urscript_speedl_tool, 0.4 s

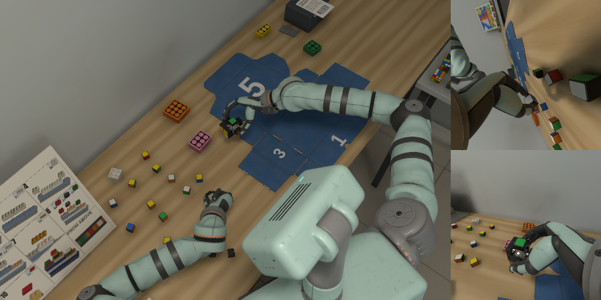R 13 1061 761, -49 77 -41, -64 0 77, 50, tips 12 6 104, 20 68 105, 5 69 105. L -49 1132 573, -49 60 64, -79 0 -61, 6, tips 13 -26 104, 13 -52 105, 6 -38 53. Base. Camera 1185, -1 84 54, 100 1 0

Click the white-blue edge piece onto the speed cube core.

speedl(in_tool([-0.008, 0.013, -0.024, -0.07, 0.19, 0.08]), a=5) # right
rq_move(143) # right
set_thumb([-0.008, -0.045, 0.033]) # right
set_index([0.004, 0.026, 0.010]) # right
set_middle([0.003, 0.027, 0.015]) # right
speedl(in_tool([0.000, 0.000, 0.000, 0.00, 0.00, 0.00]), a=5) # left
rq_move(255) # left
set_thumb([0.000, 0.000, 0.000]) # left
set_index([0.000, 0.000, 0.000]) # left
set_middle([0.000, 0.000, 0.000]) # left
set_base([0.000, 0.000, 0.000])
